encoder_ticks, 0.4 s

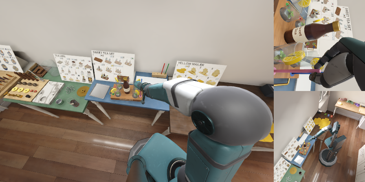R joints -64 23 122 -14 -40, 315 492 184, 48 10 -87, -8 99 7, 3, tips 15 35 124, 16 60 125, 7 45 63. Torso joints 674. Base. Head 44 57. Camera -10 222 792, 38 38 -84, 70 -71 0
1324,2310,3437,1887,1596,3,15,35,124,16,60,125,7,45,63,674,0,0,2048,2553,2702

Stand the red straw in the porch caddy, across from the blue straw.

1325,2283,3434,1917,1595,5,15,32,124,15,62,125,6,43,72,674,0,0,2048,2553,2702
